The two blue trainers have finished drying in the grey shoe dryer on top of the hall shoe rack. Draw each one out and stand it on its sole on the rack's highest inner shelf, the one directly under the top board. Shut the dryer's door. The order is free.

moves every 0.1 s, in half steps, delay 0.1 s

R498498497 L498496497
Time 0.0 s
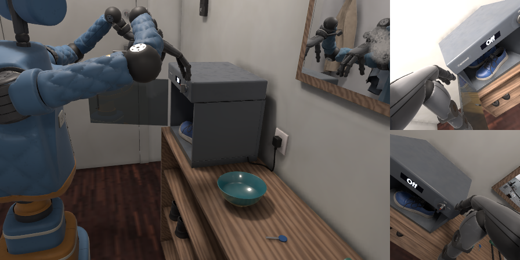C523 R483563520500600500596500528096t517487622i529606624m506607625r482607621e469536437 L442566606500600500404500472096t517513622i529394623m506393625r482393621e360563624

R500498488e500492488 L491494487499502498500
R502498474501500497500e500484474 L481490472497504495500
R505496456502500496500e503488453 L470484450495506492500
R508496442503500493500 L460480428492508491500
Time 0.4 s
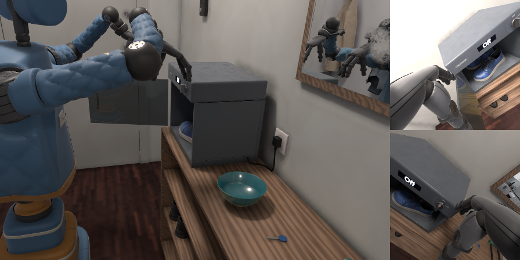C523 R483563516501600500596499528096t517487622i529606624m506607625r482607621e469534434 L439565602502600498404502474096t517513622i529394623m506393625r482393621e358563624

R510498431503500493500 L462476410489508490500
R512498427501500494500 L470476400489508490500
R515498428501500494500 L488478398491508494500
R512498430501500494500 L510478402491508497500e607510492
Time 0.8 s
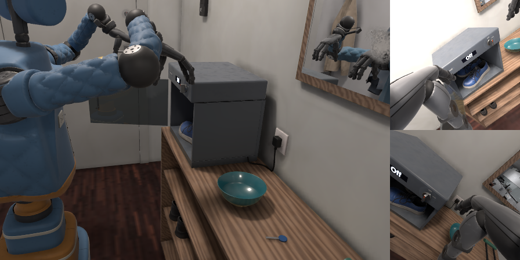C523 R486563502506600502596494528096t517487622i529606624m506607625r482607621e470535419 L433561582509599491402507479096t517513622i529394623m506393625r482393621e356561624

R509498441501500494500 L541484413e614490485
R506496455 L570492428497502502500e607474477
R502496474501500497500 L589502446499498506500e597472472
R499498491 L596514461503496508500e591482467
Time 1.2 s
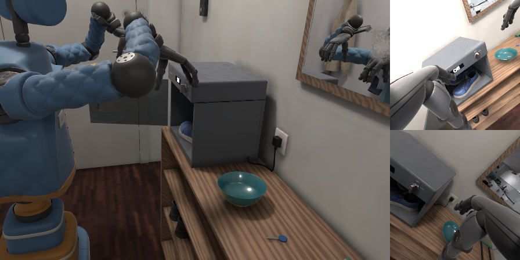C523 R489562490510599503595490528096t517487622i529606624m506607625r482607621e469537406 L447559563508599487402505481096t517513622i529394623m506393625r482393621e385558619

L593532467507496507500e586496460
L588548466510494508500e581508456
L574564463513492508500
L554578458513492508500
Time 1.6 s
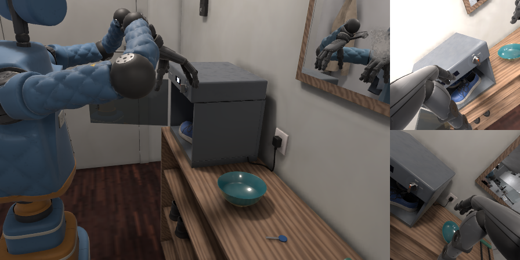C523 R489563490510599503595490528096t517487622i529606623m506607625r482607621e469537405 L464567557501600493402500478096t517513622i529394623m506393625r482393621e399557613

L534590454513494506500
L520596454514494503500e539532465
L512596456516494502500e530516473
L509598458514494500500e531520467
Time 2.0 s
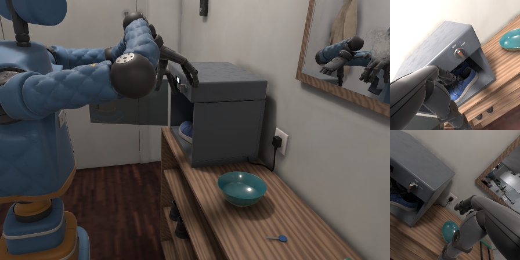C523 R489563490510599503595490528096t517487622i529606624m506607625r482607621e469537406 L472590546497600505404498472096t517513622i529394623m506393625r482393621e412563602

R498498497 L512598463515492497500e532536462
L518600469514492493500e529546460
L534590487515492486500
L555576507516492480500
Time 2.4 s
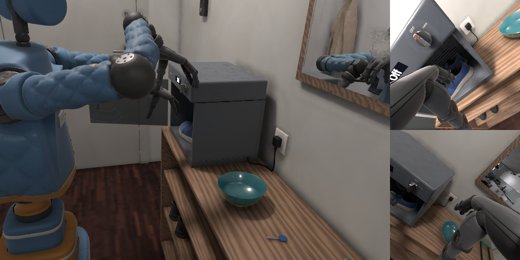C523 R489563490510599503595490528096t517487622i529606624m506607625r482607621e469537405 L476610540500599515406505467096t517513622i529394623m506393625r482393621e417570596

L566556528513492477500
L572536544511492473500
L561518546509494477500
L542506539506496487500
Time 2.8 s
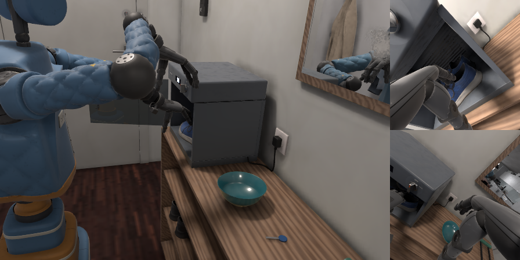C523 R489563490510599503595490528096t517487622i529606624m506607625r482607621e469537405 L493622548517595526411526463096t517513622i529394623m506393625r482393621e419578592

L524500525503498493500
hold
L499496503501500497500
hold
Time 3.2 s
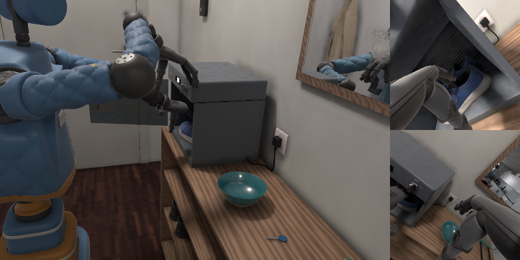C523 R489563490510599503595490528096t517487622i529606623m506607625r482607621e469537405 L496622551519594528412529462096t517513622i529394623m506393625r482393621e418578593

L497498499
hold
hold
R496494501 L496494498
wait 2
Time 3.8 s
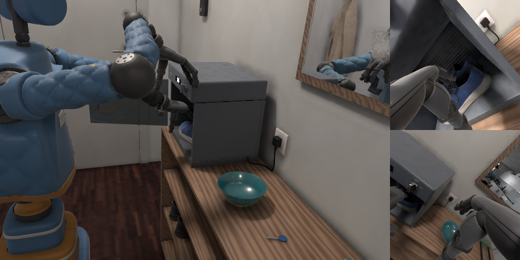C523 R489562490510599503595490528096t517487622i529606624m506607625r482607621e469536405 L496622551520594528412529462096t517513622i529394623m506393625r482393621e418578593

hold
Le499510498
Le494534494
Le487556487
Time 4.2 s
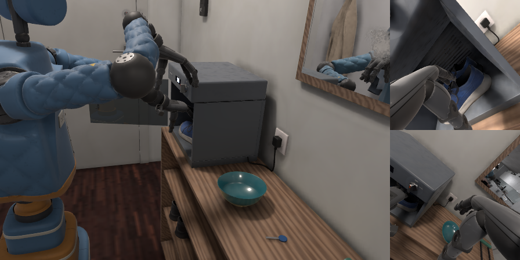C523 R489562490510599503595490528096t517487622i529606623m506607625r482607621e469537405 L496622551520594528412529462096t517513622i529394623m506393625r482393621e418579593

L497498499e483564482
Le483564478
Le484564475
Le483560470
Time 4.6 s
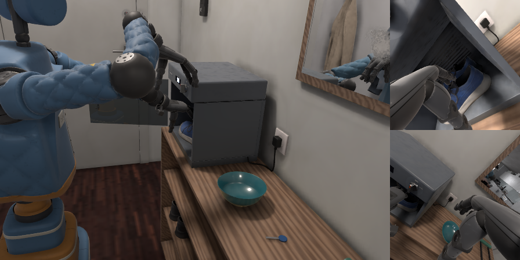C523 R489562490510599503595490528096t517487622i529606624m506607625r482607621e469537405 L496622551519594528412529462096t517513622i529394623m506393625r482393621e413595588

Le483558463
Le483558459
L497498499e483556456
Le484552451
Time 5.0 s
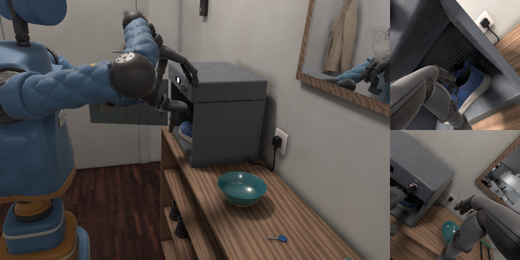C523 R489562490510599503595490528096t517487622i529606624m506607625r482607621e469537405 L496622551519594527412529462096t517513622i529394623m506393625r482393621e410605582

Le484548446
Le483544442
Le488532453
hold
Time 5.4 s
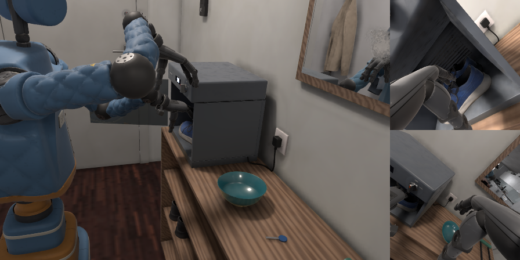C523 R489562490510599503595490528096t517487622i529606624m506607625r482607621e469536405 L496622551519594527412529462096t517513622i529394623m506393625r482393621e406616570

R497498499
hold
hold
L507500514498502494500
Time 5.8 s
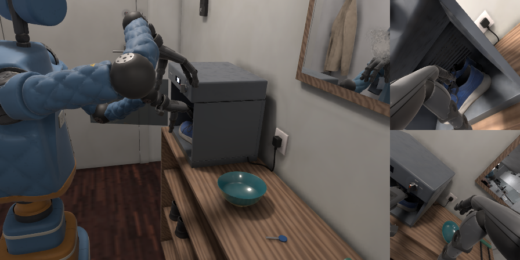C523 R489562490510599503595490528096t517487622i529606623m506607625r482607621e469537405 L496622551520594528412529462096t517513622i529394623m506393625r482393621e406618568

L520502530498502487500
L536506548496504483500
L548510562494506480500t500498501i500502501m500503500r500503500
L548518562491506487500t500496501i500504501m500505500r500505500
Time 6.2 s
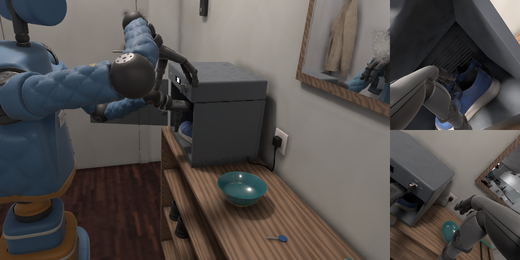C523 R489562490510599503595490528096t517487622i529606624m506607625r482607621e469537405 L503623559529592525415537464096t517513622i529394623m506393625r482393621e403618571

L539528556489506495500t500496501m500505500r500505500
L525538541488506500500t500496501i499506500m500505500r500505500
L509546528489504502500t500492501i499506500m500505500r500505500
L501540516492502503500i499505500m500505500r500505500
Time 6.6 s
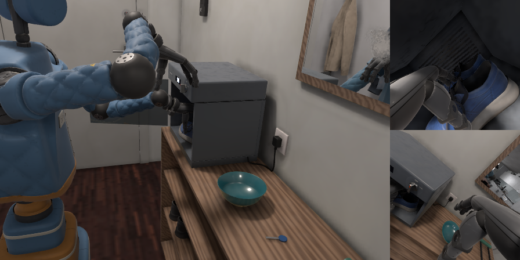C523 R489562490510599503595490528096t517487622i529606624m506607625r482607621e469537405 L511631570533593516414537464091t517507623i528401625m506400625r483400621e402617576

L499530510495502503500i499506500m500505500r500505500
L499514506t500497500i499506500m500505500r500505500
Lt500497500i499505500m500505500r500505500
Lt500497500i500501500m500505500r500505500
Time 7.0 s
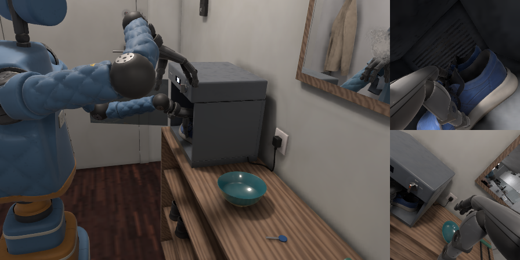C523 R489562490510599503595490528096t517487622i529606623m506607625r482607621e469537405 L511637572531594513413534464077t517501624i528408625m506406624r483406621e400618577

Lt500496500m500505500r500501500
Lm500505500
Lt500501500m500505500
Lt500495501i500504501m500501500r500501500
Lt500488501i499508501m500502500r500502500
L497492499t500481500i499510500m500503499r500503500
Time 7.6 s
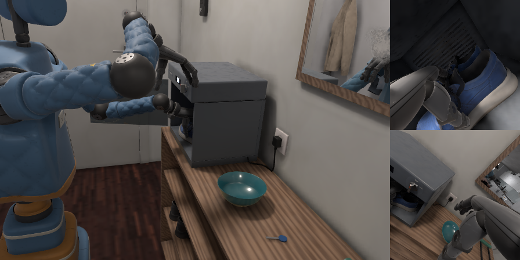C523 R489562490510599503595490528096t517487622i529606624m506607625r482607621e469537405 L511637572531594513413534464074t517501624i528409625m506411625r483408621e400618577

L497488499t500483500m500504500
L500482500t501484500m500505500r500503500
L499480498t501484500i500508500m500506500r500503500
Lt501483499r500503500
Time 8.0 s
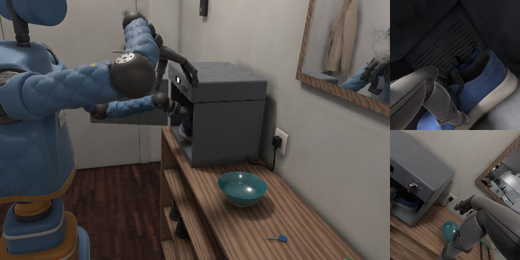C523 R489562490510599503595490528096t517487622i529606624m506607625r482607621e469537405 L511635572531594513413534464068t516497624i527413625m506412625r483409621e401617577

L497492499r500503500
hold
Lt501483499i499509500m500506499r500504500
L496496498
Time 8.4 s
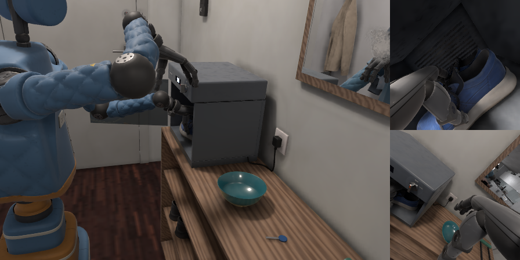C523 R489562490510599503595490528096t517487622i529606624m506607625r482607621e469537405 L511634572531594513413534464064t517495624i527414624m506414625r484411621e401617577

L485488491t501483499i499509500m500507499
L468480485499502498500
L445476474501504497500e468512516
L425478463502506499500t502482499i500508500m500506500r500503500
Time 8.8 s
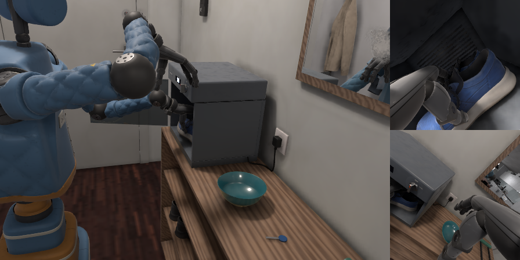C523 R489562490510599503595490528096t517487622i529606624m506607625r482607621e469537405 L506631569532594513413535465061t517494624i527416624m506416624r484413621e399618578

L415486455500506500500
L411494448500506500500
L411498444500508500500t501482499i500508500m500506500r500503500
L413500440498508501500
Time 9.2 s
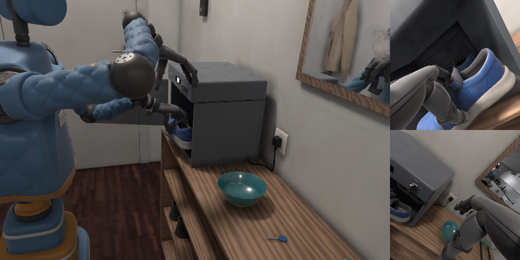C523 R489562490510599503595490528096t517487622i529606624m506607625r482607621e469537405 L488629559534593511412536469059t517493624i527417625m506417624r484414621e387623580

L418500441499506503500e461518495
L427500443501506502500e465514494
L443500456501506502500
L461500470t501482498i500508499m500505499r500502500
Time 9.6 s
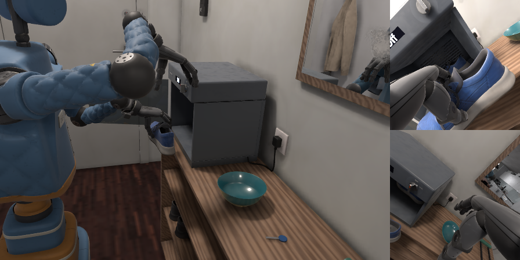C523 R489562490510599503595490528096t517487622i529606624m506607625r482607621e469537405 L471629547534594509410535474057t517492624i527419625m506419625r484415621e377628579

L480500484498502501500
hold
hold
Lt501482498i500507500m500506499r499502500
hold
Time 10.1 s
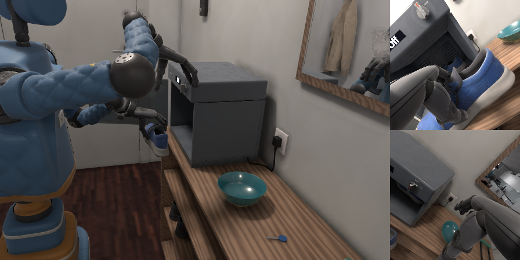C523 R489562490510599503595490528096t517487622i529606624m506607625r482607621e469537405 L467630544533594508410534475054t517491624i527420624m506419624r484416621e374629578

R497500499 L497500499
R497510499e505518504 L497510499e496522483
R500524500e509534503 L499524498t501482498i500508499m500506499r499502500e495544470
R500538500e511544505 L499536498e496556469
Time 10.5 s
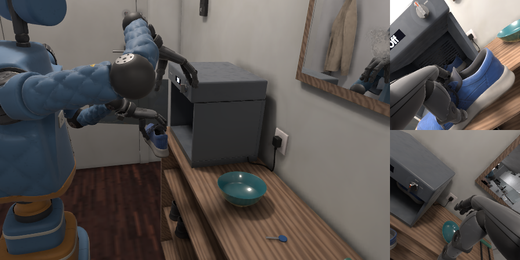C523 R488563490510599503595489528096t517487622i529606623m506607625r482607621e469538405 L467631544533594509410534475053t517490624i527421624m506420624r484417621e374631576

R500544500e512548504 L500542500e493558471
R499552498e514552503 L497552499t502481498i500506500r499502500e489558472
R497548499500500500500e514550503 L497548499e492554477
R497542499e512546504 L497540499i500506500r499502500e498550479
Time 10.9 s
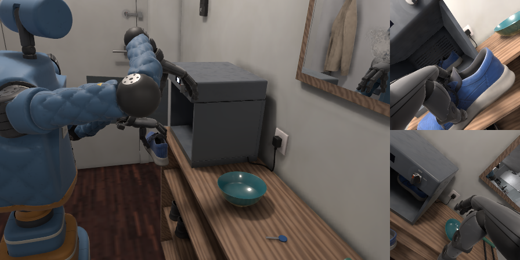C523 R489576490510599503595490528096t517487622i529606623m506607625r482607621e472551406 L467644544533594508409534475052t517490624i526421624m506421624r484417621e370647569

R498536501e512544504 L500536500i500507500m500506500r499502500e502548482
R497536499e513544506 L498538501501500502500i500507500r499502500e502548484
R497538499e515544505 L497538499i500507500r499502500e502548484
R497538499e515544505 L497536499t501481498i501507500r499502500e501548483
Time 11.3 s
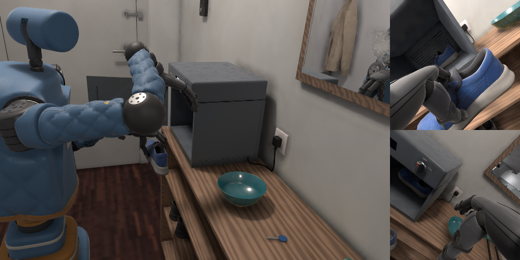C523 R489584490510599503595490528096t517487622i529606623m506607625r482607621e475559407 L468652544533594509409534475052t517490624i526422624m506421625r484418621e370655566

R497536499e515544505 L497536499i501507500r499502500e501548483
R497536499e515544505 L499536498i501507500m500505499r499502500e501548483
R497536499e515544505 L499536498i501507499r499502500e501546483
R497536499e515544505 L497534499i501507499r499502500e498546479
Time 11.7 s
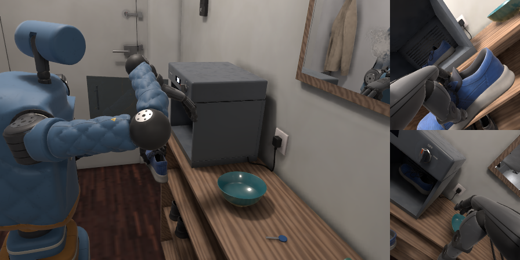C523 R489593490510599503595490528096t517487622i529606623m506607625r482607621e478568407 L467661544532594509409534475051t517489624i526422625m506421625r484418621e370665562

R497534499e516542506 L497532499i501506499r499502500e497546478
R494530499e514538507 L497528499i501505500r499502500e501544476
R494520499e514532507 L497520499501500497500i501505500r499502499e506544472
R494508499e509520506 Li501505500r498502499e504528473
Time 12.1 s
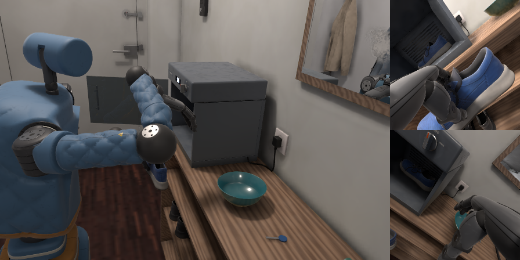C523 R489602490510599503595490528096t517487622i529606623m506607625r482607621e482579409 L467669544533594509409534475051t517489624i526422624m506422625r484419621e369678555

Li501507500m500506499r498502500
R494494499 Li501507500r498502500
Li501507500r498502500
Li501507499r498502500
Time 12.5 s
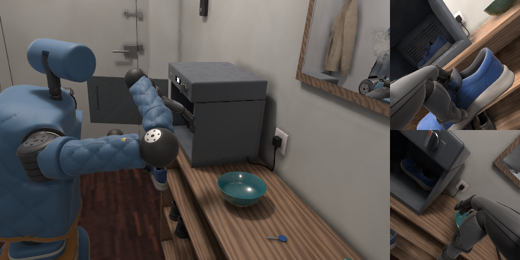C523 R488602490510599503595489528096t517487622i529606623m506607625r482607621e482579409 L467669544534594509410535475051t517489624i526422625m506422625r484419621e369679554

Li501507499r498502500
L503506493i501506499r498502500
L510516482499498503500t501481498i501505500r498502500e514500510
L521532467501498504500i501505500r498502500e531498525
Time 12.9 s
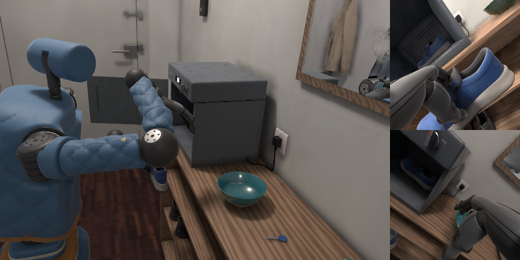C523 R488602490510599503595490528096t517487622i529606623m506607625r482607621e482579409 L468671543533594509410534475050t517489624i526423624m506422624r484419621e370679554

L537546454501496504500i501506500r498502500e548494533
L550556448502496503500i501506499r498502500e562490533
L559556447i501506499r498502500e574486528
L565554450i501506500r498502500e579482525
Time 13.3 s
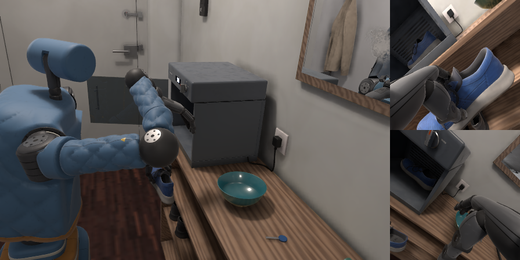C523 R488602490510599503595490528096t517487622i529606623m506607625r482607621e482579409 L476680534530595511409532473050t517489624i526423624m506422624r484419621e379678559

L571552456501500497500i501506500r498502500e574482507
L575548458501502494500i501506500r498502500e561488479
L577546457498502494500i501506499r498502500e552490463
L581542456498504494500i501506499r498502500
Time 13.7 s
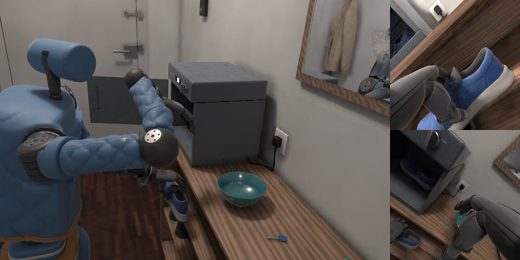C523 R488602490510599503595490528096t517487622i529606623m506607625r482607621e482579409 L492693524532594512410534473050t517489624i526423624m506422624r484419621e394674560

L585534458497504495500i501506500r498502500
R498498501 L586528460496504498500i501505500r498502500e577466464
L586526460i501506500r498502500e593448477
L576522467497502499500i501506499r498502500e591442481
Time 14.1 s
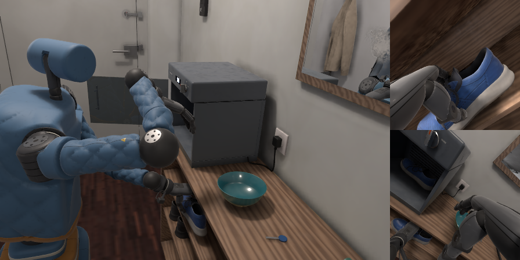C523 R489602490510599503595490528096t517487622i529606623m506607625r482607621e482579409 L513703514534593510410536475050t517489624i526423624m506422624r484419621e414666550

L557522474497502502500i501506499r498502500e572446479
L539520479i501506500r498502500e554456477
L525514484498500501500i501505500r498502500e540464476
L513508491i501506500r498502499e525476484
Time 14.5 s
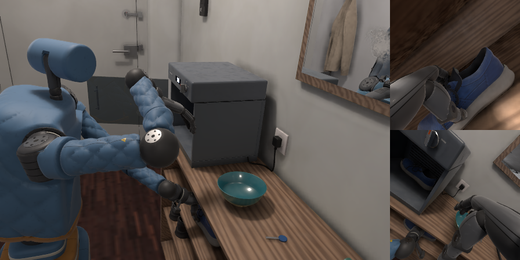C523 R489602490510599503595490528096t517487622i529606623m506607625r482607621e482579409 L525709508533594509409534475050t517489624i526423624m506422624r484419621e426656545

L505500497i501506499r498502499
Li501506499r498502500
Li501506500r498501500
Lt501482498i501505500r499501500
Lt501492499i501503500m500502500r499501500
